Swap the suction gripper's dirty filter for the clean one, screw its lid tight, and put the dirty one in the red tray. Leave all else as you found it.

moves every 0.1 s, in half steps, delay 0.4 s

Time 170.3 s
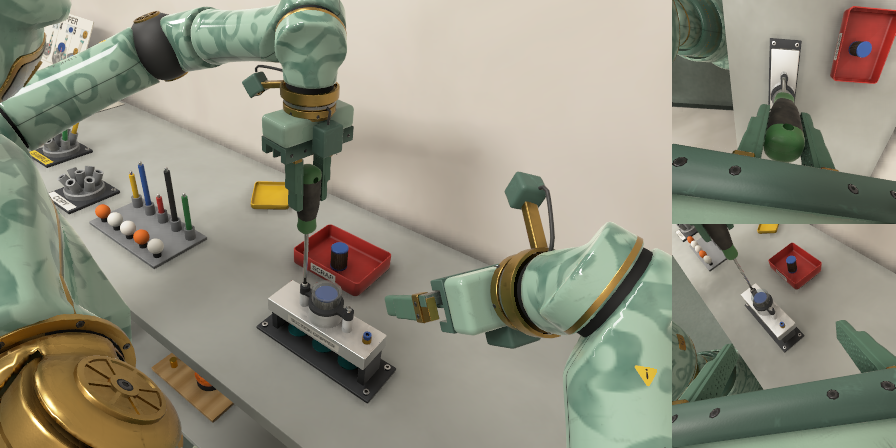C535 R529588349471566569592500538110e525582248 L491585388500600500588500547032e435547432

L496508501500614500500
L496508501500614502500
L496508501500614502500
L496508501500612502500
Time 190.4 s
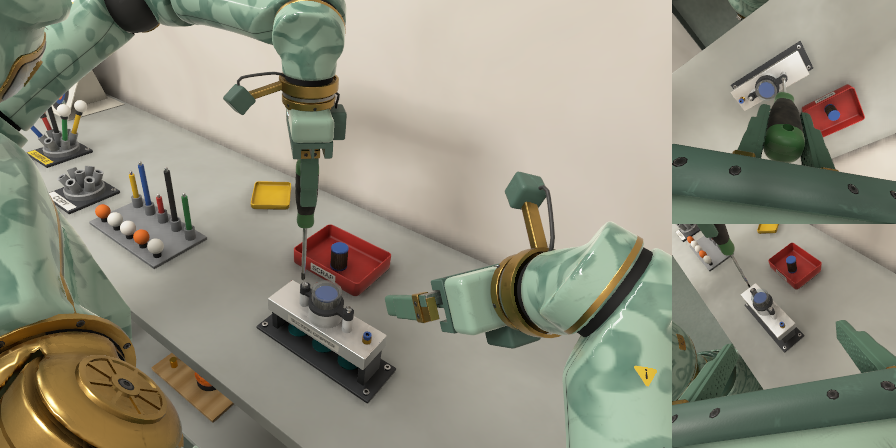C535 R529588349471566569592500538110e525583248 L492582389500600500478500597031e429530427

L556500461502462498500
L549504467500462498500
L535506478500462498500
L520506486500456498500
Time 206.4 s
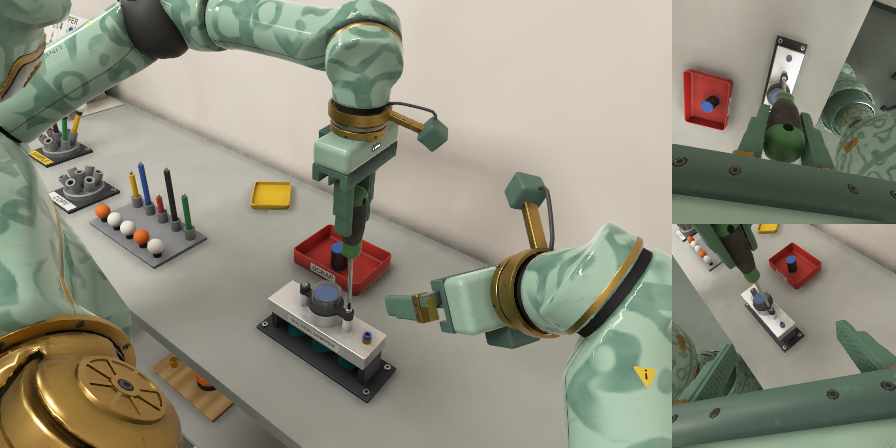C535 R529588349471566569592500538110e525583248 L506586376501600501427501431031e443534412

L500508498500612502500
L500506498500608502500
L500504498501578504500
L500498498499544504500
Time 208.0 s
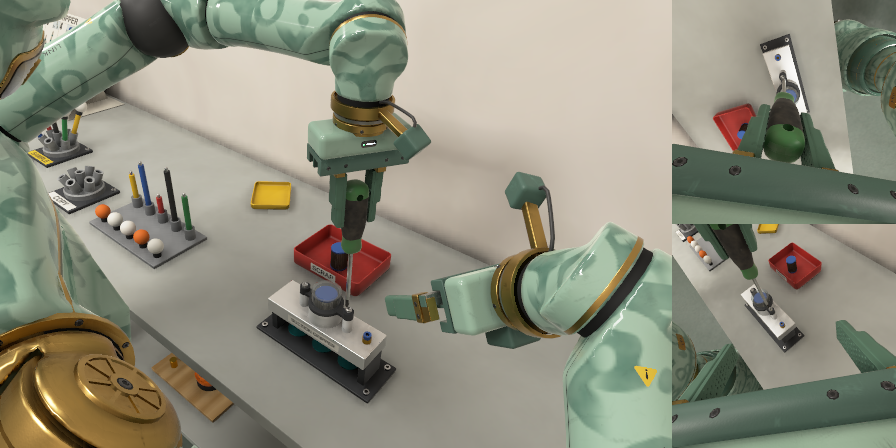C535 R529588349471566569592500538110e525583248 L506584376500600500417500445031e443534412

L499500496500390500500
L499500496502388500500
L499498496502390500500
L502498498500390500500
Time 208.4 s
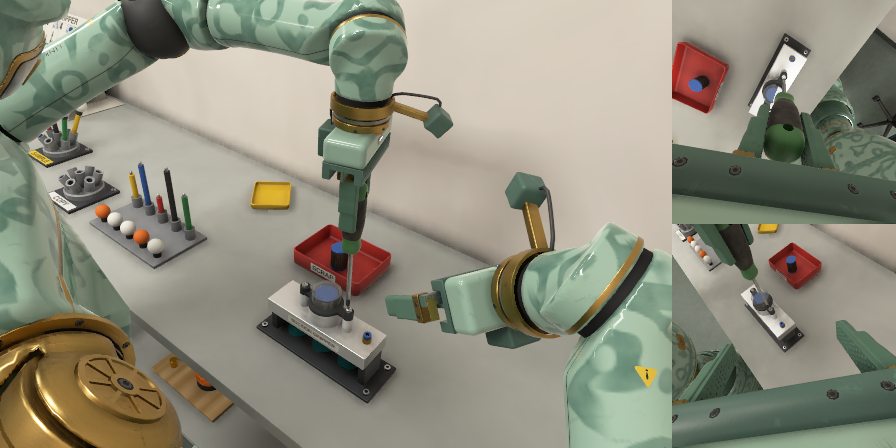C535 R529588349471566569592500538110e525583248 L506584376500600500485500401031e443535412

L502500498500388498500
L502500498500388500500
L502498500500390500500
L504498499500388500500
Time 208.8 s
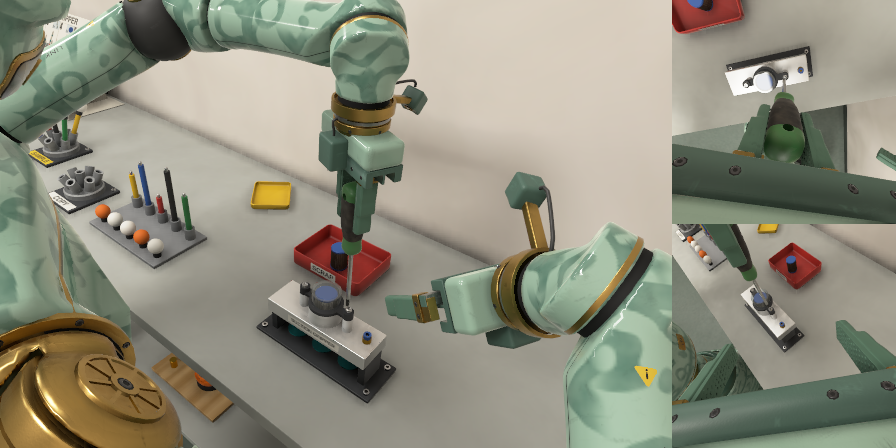C535 R529588349471566569592500538110e525583248 L506584375500600500563500423031e443535411

L502498500500390500500
L502498502500388500500
L503498504500388500500e505514503
L502500502500396500500
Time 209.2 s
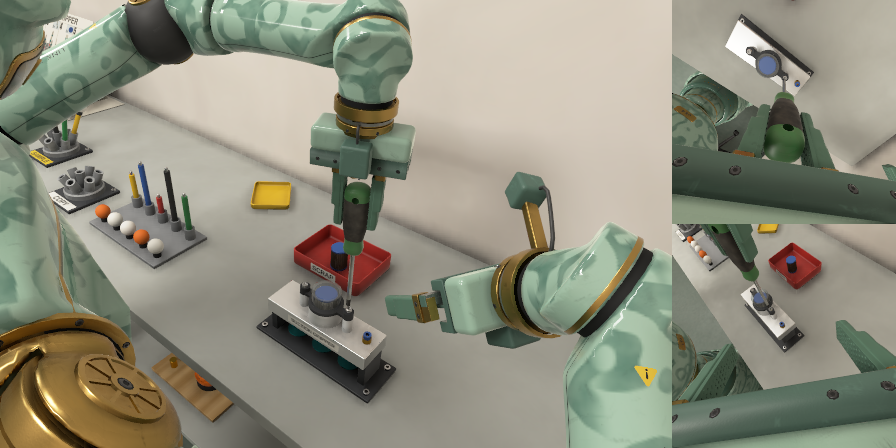C535 R529588349471566569592500538110e525583248 L507584375500600500600500496031e444536411

L500500502500436500500
hold
L498498498500496500500
hold
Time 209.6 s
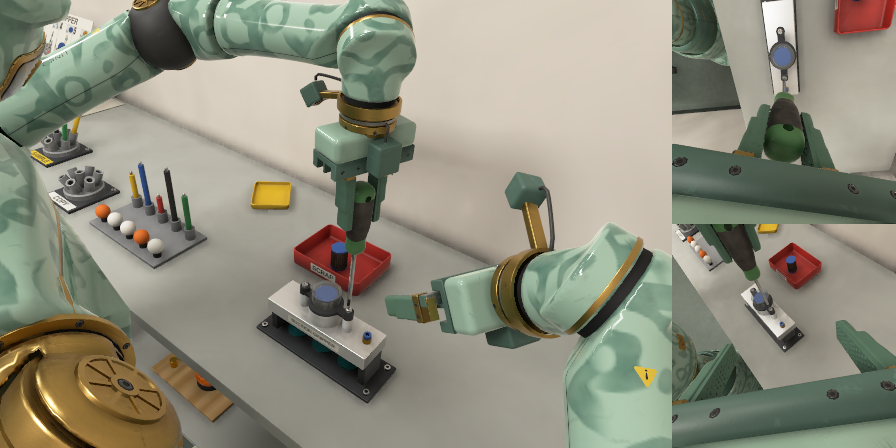C535 R529588349471566569592500538110e525583248 L508584375500600500567501574031e445539411

hold
L498510500
L498518500500508500500
L498514498500546500500
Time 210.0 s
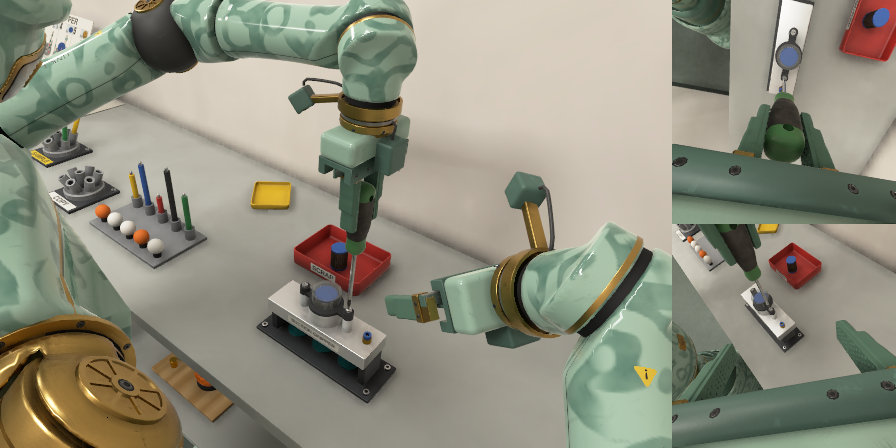C535 R529588349471566569592500538110e525583248 L508584375500600500564501577031e445539411

L497508496500588500500
L495508497500610500500
L496508499500612502500
L496508499500614502500
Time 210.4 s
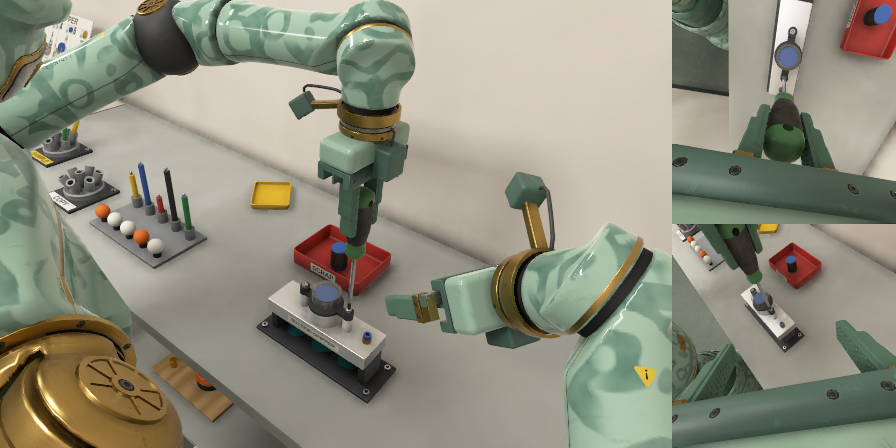C535 R529588349471566569592500538110e525583248 L508586375500600500580500560032e445539412

L496508499500612502500
L494508499500614502500
L494508499500614502500
L494508501500612502500
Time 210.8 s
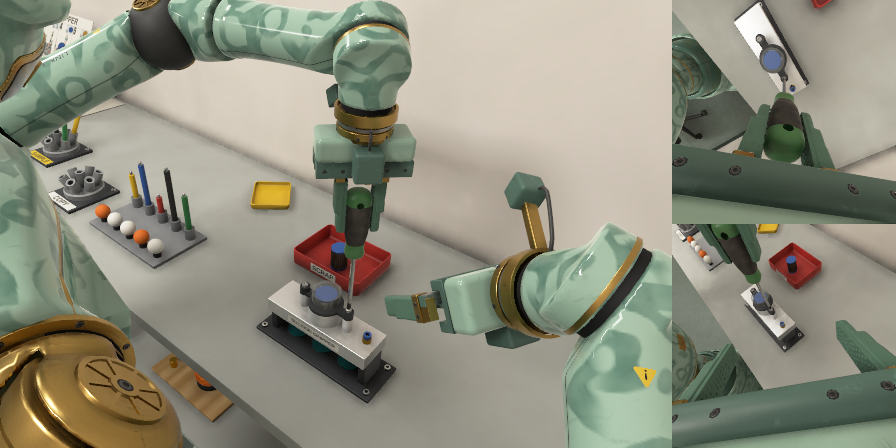C535 R529588349471566569592500538110e525583248 L507586375500600500600500492031e444538411

L496508501500612502500
L496508503498614502500
L496508503498614502500
L496508503500612502500
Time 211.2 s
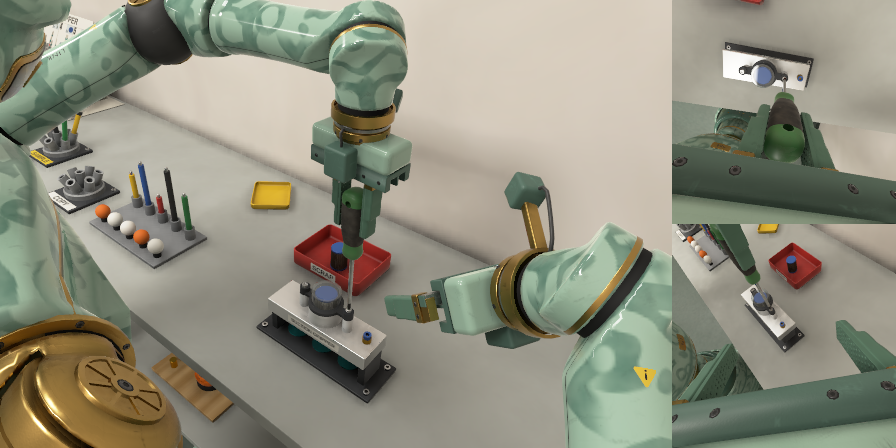C535 R529588349471566569592500538110e525583248 L506586375501600501553500415031e443536412

L498508500500614502500
L498508502501614504500
L498508502501612504500
L498508502498612502500
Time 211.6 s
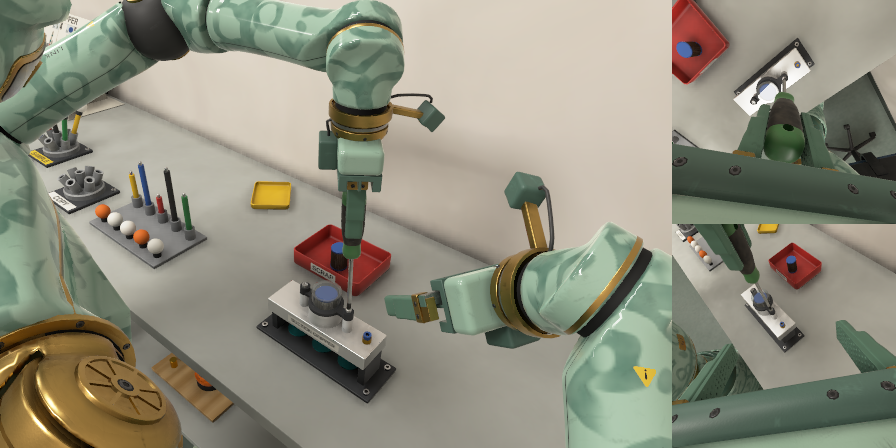C535 R529588349471566569592500538110e525583248 L506586376501600500482501402031e443535412

L500508502498614502500
L500508500501614504500
L502508498501614504500
L500508498501614504500
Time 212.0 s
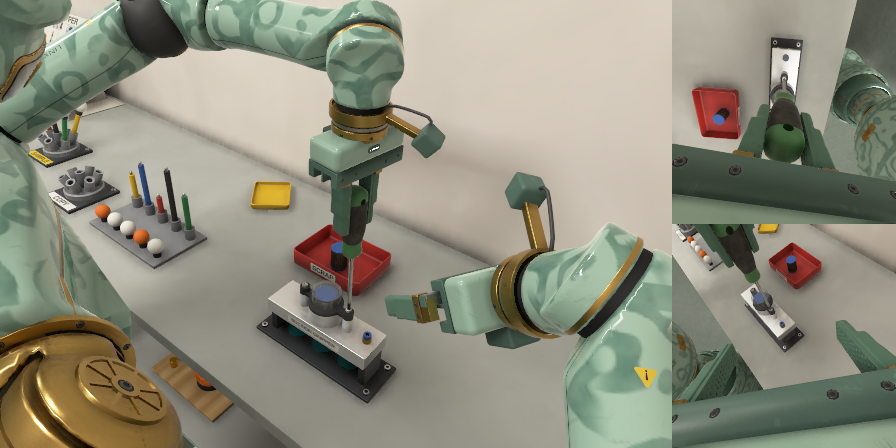C535 R529588349471566569592500538110e525583248 L506586376502600500410501457031e442534412

L500508498500608502500
L498504498498578502500
L498500498499544504500
L498494498499508504500
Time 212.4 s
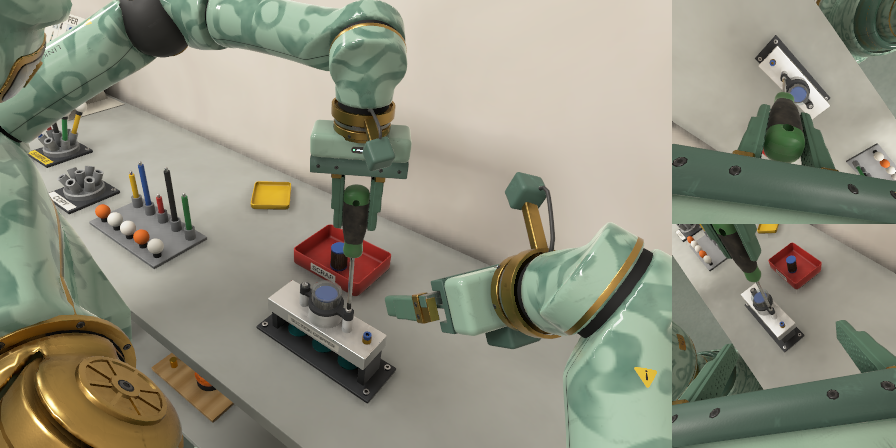C535 R529588349471566569592500538110e525583248 L507586376501600501404501529031e443534411

L496488499500478502500
L494488499500440500500
L496494501500406500500
L498498500500392500500
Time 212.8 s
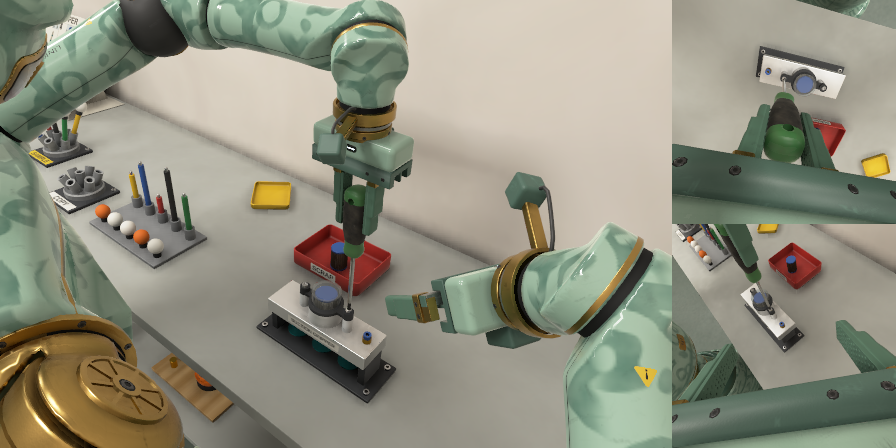C535 R529588349471566569592500538110e525583248 L507585376500600500419500558031e443534411

L498500498500390500500
L496498499500390498500e501506508
L496498499500388498500
L496500499500388500500
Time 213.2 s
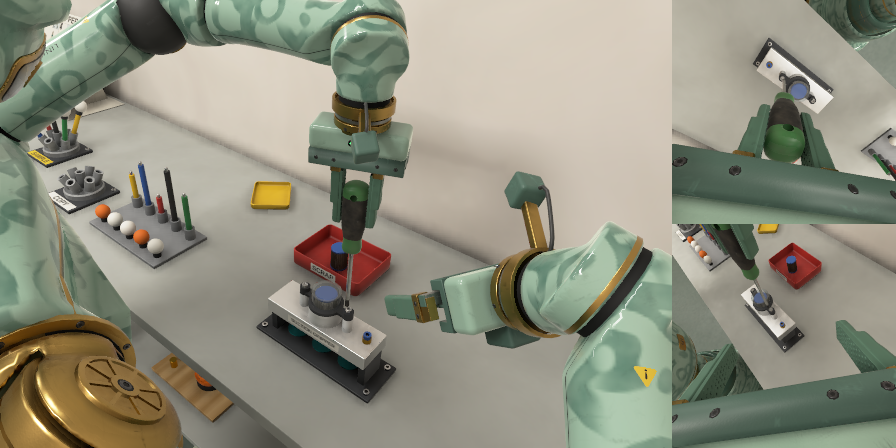C535 R529588349471566569592500538110e525583248 L507584376500600500400500494031e442533410

L497500496500388500500
L497498496500388500500
L497498496500388500500
L500500498500388500500
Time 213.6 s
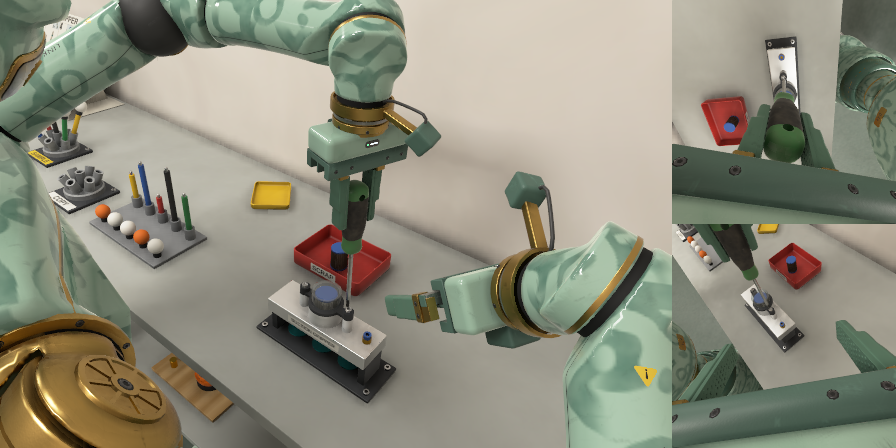C535 R529588349471566569592500538110e525583248 L506584376500600500430500429031e442534411

L501500496500390500500
L501498496502390500500
L502498498502388500500
L502498498500388498500e506508501
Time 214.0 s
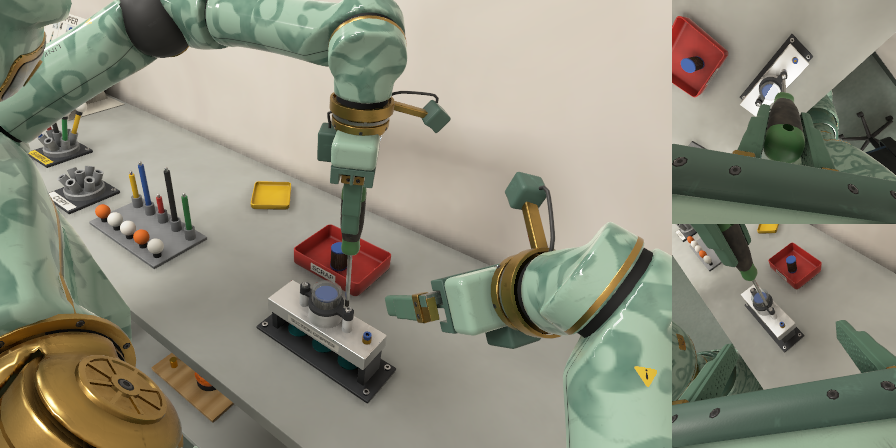C535 R529588349471566569592500538110e525583248 L506584375500600500507500400031e443534411

L502498498500390498500
L502498500500388500500
L502500500500388500500
L502500500500388500500
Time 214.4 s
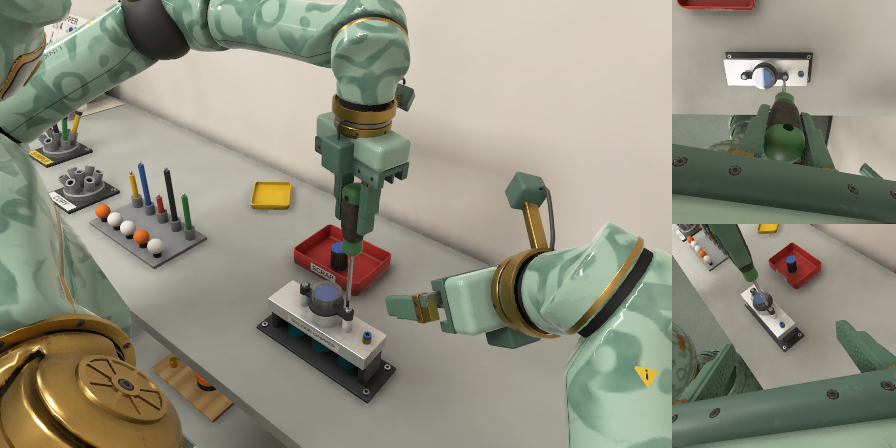C535 R529588349471566569592500538110e525583248 L507584375500600500584500446031e443535411

L502498502500390500500
L503498504500390500500
L503498504500394500500
L500500502500434500500
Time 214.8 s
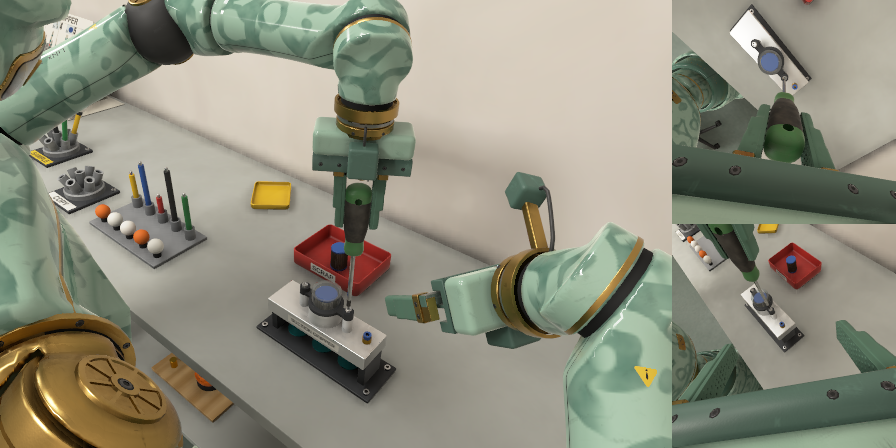C535 R529588349471566569592500538110e525583248 L507584375500600500599500517031e444536411

hold
hold
L500498498500500498500
hold
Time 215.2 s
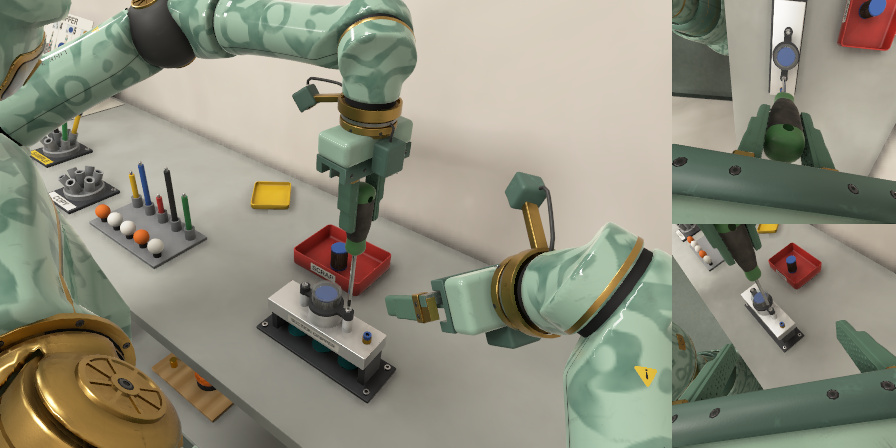C535 R529588349471566569592500538110e525583248 L508584375499600500565500576031e445537410

L498498500500500500500
L498500500
L500508500
L500516498500508500500
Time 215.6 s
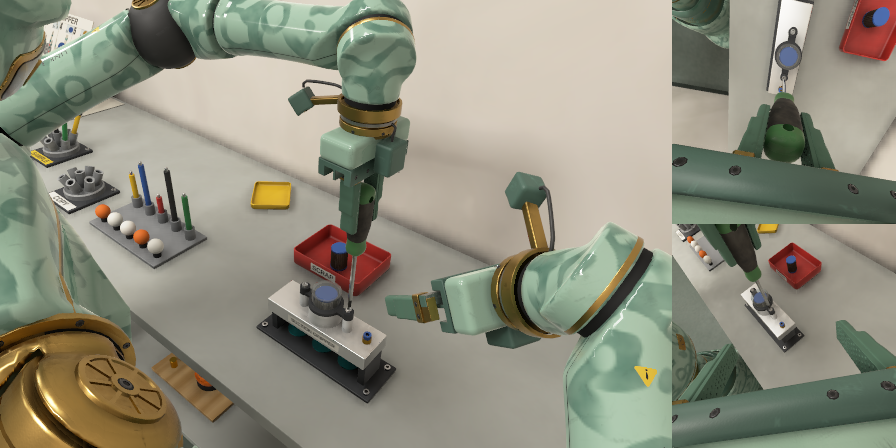C535 R529588349471566569592500538110e525583248 L508584375500600500564500577031e445537411

L498512498500546500500
L498506498500588500500
L498506498500608502500
L496506499500612502500
L496506499500614500500
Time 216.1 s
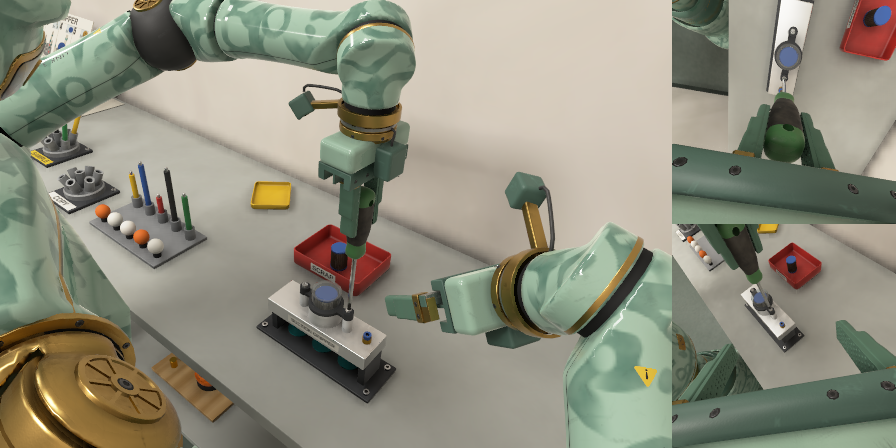C535 R529588349471566569592500538110e525583248 L508586375500600500569500573032e445538411

L494506499500614500500
L496506499500614500500
L496506501500612502500
L496506501500612502500
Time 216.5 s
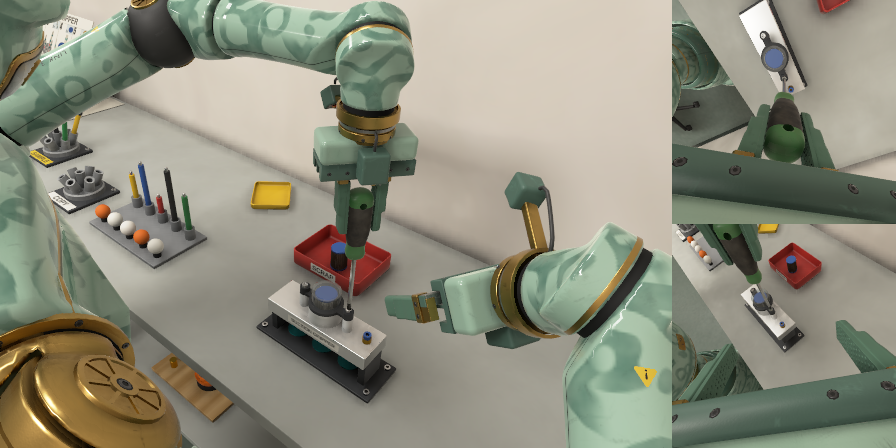C535 R529588349471566569592500538110e525583248 L508586375500600500600500503031e444537411

L496506501500612500500
L496506503500612500500
L496506503500612502500
L498506502500614502500
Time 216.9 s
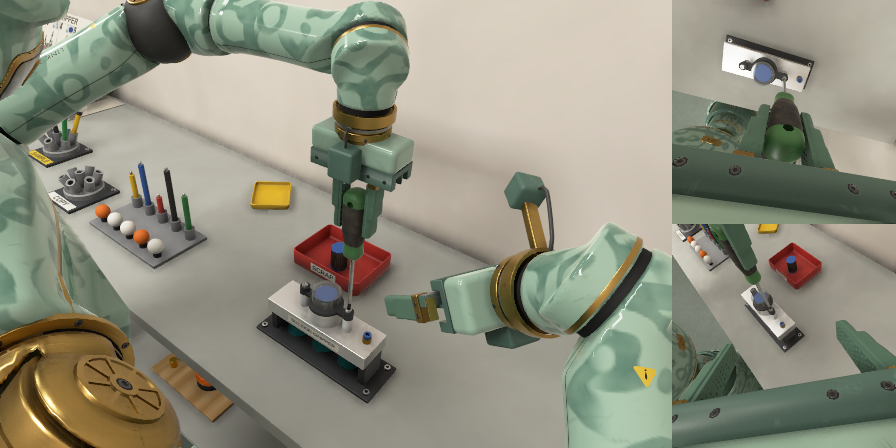C535 R529588349471566569592500538110e525583248 L507586375500600500569500427031e444535411

L498506502500614502500
L498506502500614500500
L498506502500614500500
L500506502500614502500
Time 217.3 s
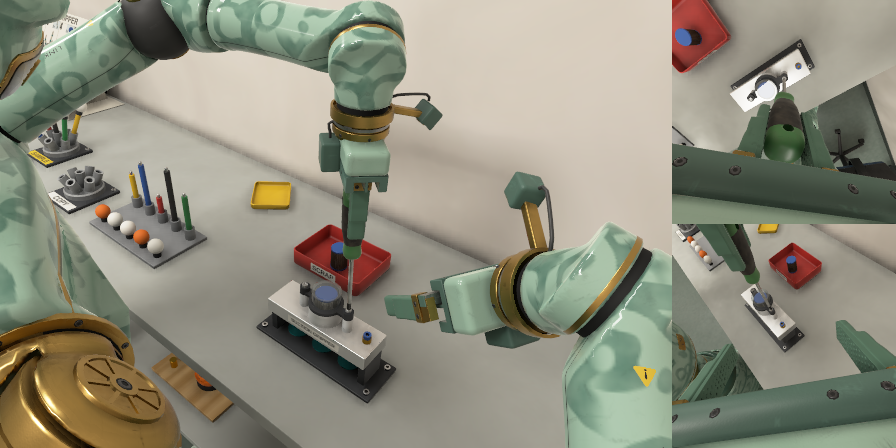C535 R529588349471566569592500538110e525583248 L506586375500600500492500400031e443534411

L502506500500614502500
L502506500500614502500
L500506500498614502500
L500506498498612502500
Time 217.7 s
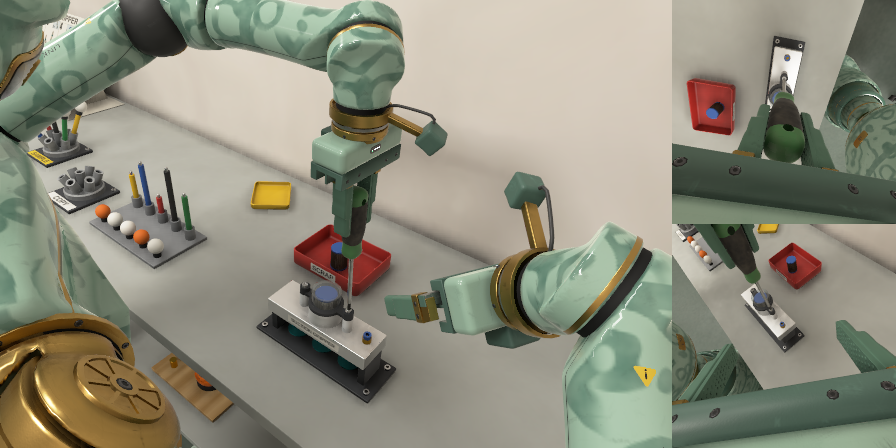C535 R529588349471566569592500538110e525583248 L507586376501600501415501448031e442534411

L500506498500606502500
L499502496500578502500
L500498498498544502500
L498492498498510502500
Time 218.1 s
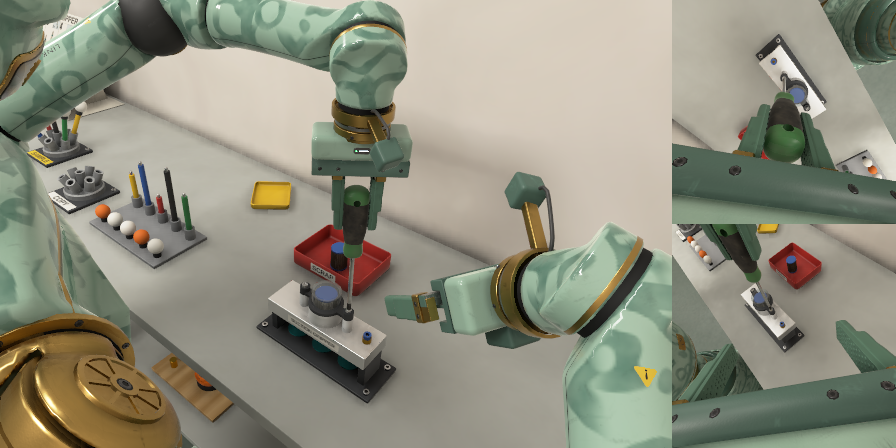C535 R529588349471566569592500538110e525583248 L507586376501600500402501518031e442533411

L496486499498478502500
L496488499500438500500
L496494499500406500500e501504504
L496498501500394500500
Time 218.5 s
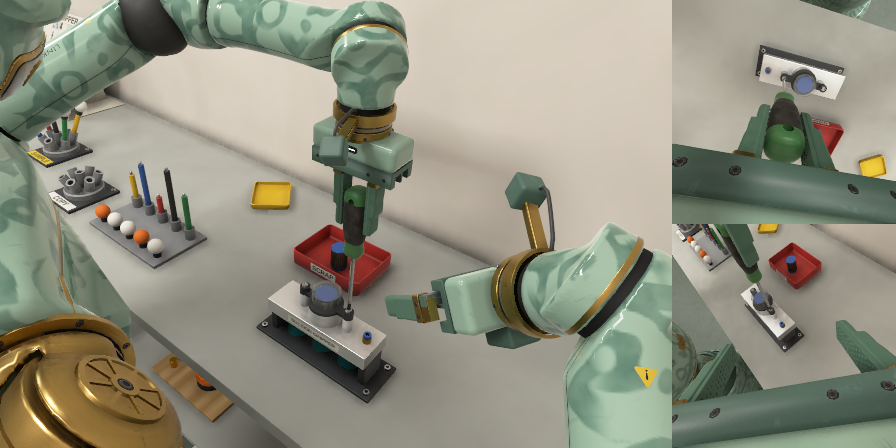C535 R529588349471566569592500538110e525583248 L508586376501600500421500561031e443533410

L498500500500390500500
L496500499500390500500
L495498497500390498500
L497498496500388498500
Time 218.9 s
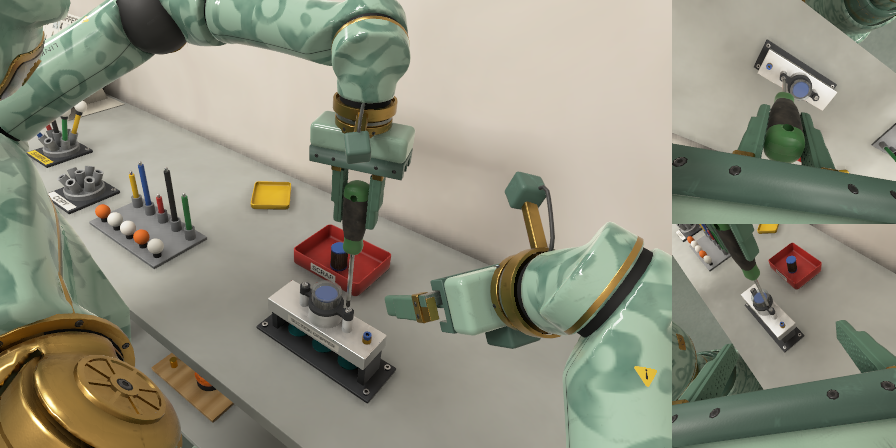C535 R529588349471566569592500538110e525583248 L507584376500600500401500514031e443533411

L498498498500388500500
L498500498500388500500
L499500496500388500500
L499498496500386500500
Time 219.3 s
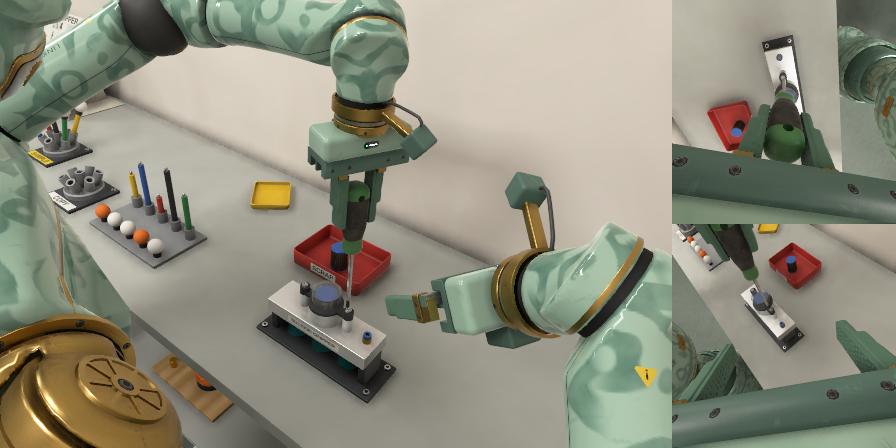C535 R529588349471566569592500538110e525583248 L506584376500600500429500429031e442533411

L499498496500388500500
L502498498502388500500
L502500498500388500500
L502500498500388500500e506508499
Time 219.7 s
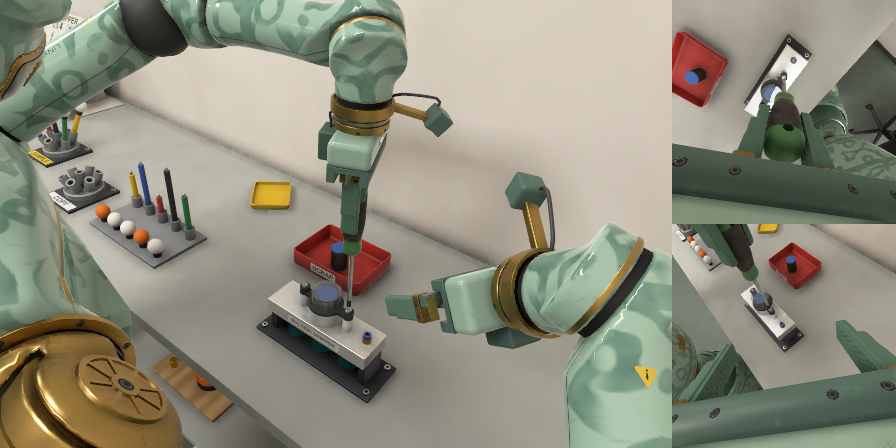C535 R529588349471566569592500538110e525583248 L506584375500600500495500400031e443534411

L502498500500388500500
L502498500500388500500
L502498500500390500500
L502498500500390500500
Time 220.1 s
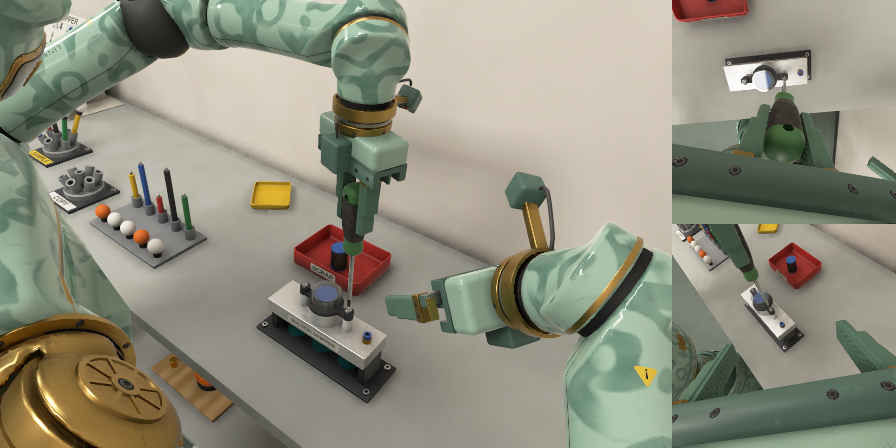C535 R529588349471566569592500538110e525583248 L507584375500600500578500438031e443535410

L502500502500388500500
L502500502500388500500
L502498502500396500500e505512503
L500498502500436500500
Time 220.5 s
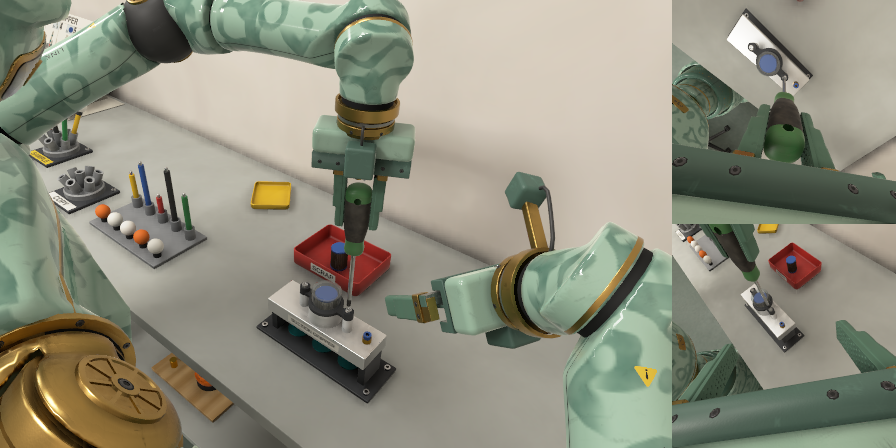C535 R529588349471566569592500538110e525583248 L508584375500600500600500506031e444536410

L500498500500476500500
L498500500
hold
L498500500
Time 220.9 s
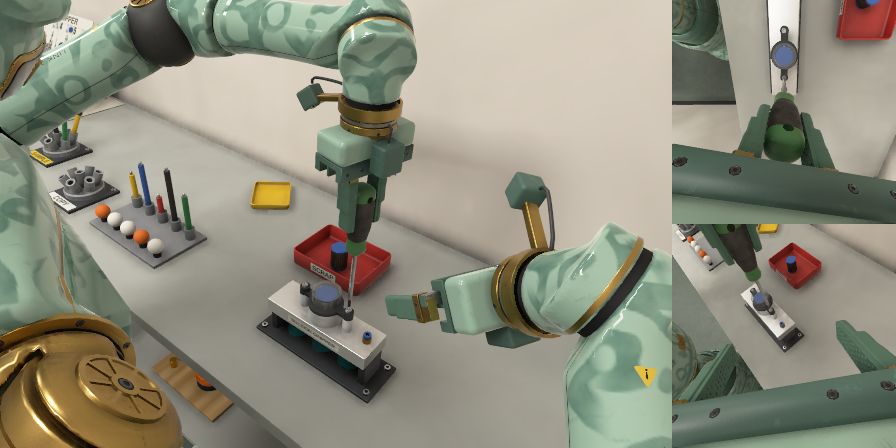C535 R529588349471566569592500538110e525583248 L508584375500600499567501574031e445537411

L498508500
L498518498500508500500
L498514498500542500500
L497506496500580500500
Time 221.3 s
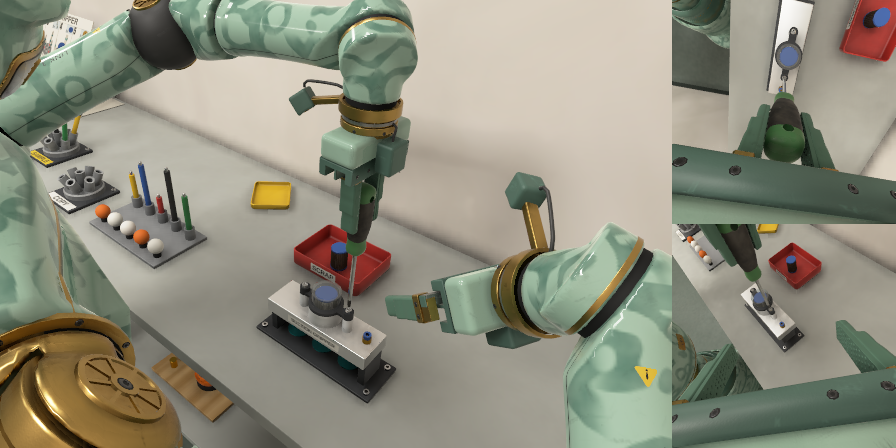C535 R529588349471566569592500538110e525583248 L508584375500600499564501577031e445538411

L495506497500598500500
L495506497500604500500
L496506499500604502500
L496506499500604502500
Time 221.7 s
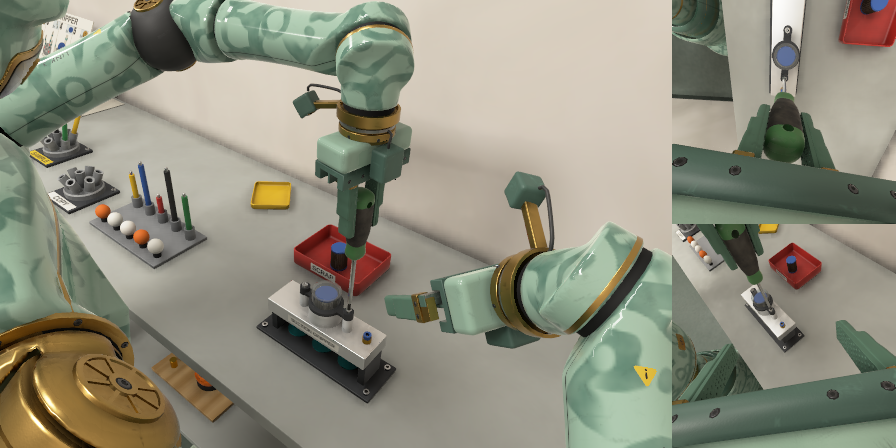C535 R529588349471566569592500538110e525583248 L508586375500600500589500546032e445538411

L494506499500604502500
L494506499500602500500
L494506501500602502500
L494506501500604502500
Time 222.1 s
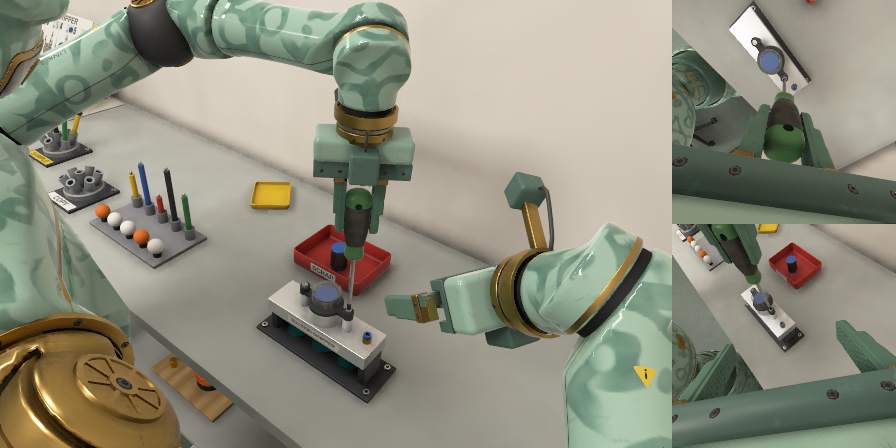C535 R529588349471566569592500538110e525583248 L507586375500600500598500481031e444537411

L494506501500606502500
L496506501500604502500
L496506503500602502500
L496508503500604502500
